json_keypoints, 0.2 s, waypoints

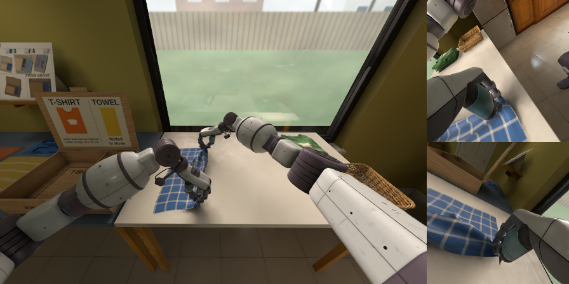R 952 54 43, 7 21 -98, 29 93 22, 0, tips 23 52 151, 30 69 154, 6 65 152. L 591 71 42, -1 12 -99, -2 99 12, 0, tips 21 -52 151, 31 -69 154, 6 -67 153. Base. Head 0 35. Camera 233 0 582, 82 0 -57, 0 -100 0
{"right": {"points": [944.1, 29.0, 159.8, 949.2, 44.7, 40.5, 955.0, 63.3, 44.9], "thumb": [22.6, 51.7, 151.0], "index": [30.0, 68.7, 153.7], "middle": [6.4, 65.2, 152.4]}, "left": {"points": [592.7, 56.6, 160.7, 591.3, 80.8, 42.8, 591.6, 61.0, 40.4], "thumb": [21.1, -52.4, 150.9], "index": [30.7, -69.3, 154.0], "middle": [6.1, -66.8, 152.7]}, "base": [0.0, 0.0, 0.000], "head": [0.000, 0.609]}

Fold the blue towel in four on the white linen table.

{"right": {"points": [945.4, 15.9, 159.6, 950.2, 32.9, 40.4, 955.9, 51.5, 45.0], "thumb": [24.6, 70.7, 143.0], "index": [29.2, 53.8, 147.5], "middle": [6.6, 61.3, 150.3]}, "left": {"points": [590.6, 31.8, 161.5, 589.4, 58.1, 44.0, 589.5, 38.3, 41.3], "thumb": [23.6, -70.3, 143.7], "index": [29.5, -54.0, 147.9], "middle": [6.7, -62.2, 150.5]}}
